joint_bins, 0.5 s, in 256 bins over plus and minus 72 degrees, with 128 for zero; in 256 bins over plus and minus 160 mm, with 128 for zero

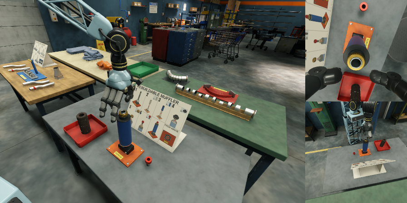R joints -40 37 -67 119 44 54 132, 592 -118 328, 1 0 -100, -100 8 -1, 44, tips 0 -35 157, 30 101 173, 0 33 160, -30 101 173. Torso joints 586. Base. Camera 136 -439 702, 79 30 -54, 38 -92 4

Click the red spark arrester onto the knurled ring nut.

142 131 133 129 133 124 115 74 128 128 128 128 138 120 128 128 128 128 139 120 128 128 128 128
